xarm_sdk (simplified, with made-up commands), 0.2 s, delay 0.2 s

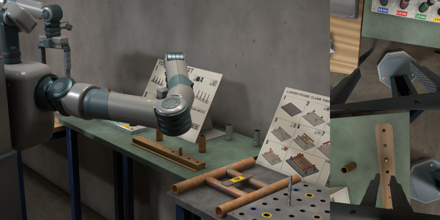R 363 -499 108, 1 1 -100, -87 50 0, 26. L 383 119 241, 0 0 -100, 0 -100 0, 128. Base. Camera -1234 -1517 757, 80 53 -29, 55 -83 -1
right.set_servo_cartesian([363.3, -498.5, 107.8, -179.8, 0.6, -119.9])
right.set_gripper_position(173)
left.set_servo_cartesian([383.5, 118.8, 241.3, -180.0, 0.1, 0.1])
left.set_gripper_position(850)
base.move(0.0, 0.0, 0.0)

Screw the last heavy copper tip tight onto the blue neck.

right.set_servo_cartesian([345.2, -536.1, 82.8, -180.0, -0.1, -106.3])
left.set_servo_cartesian([383.6, 118.9, 241.3, -179.9, 0.1, 0.1])
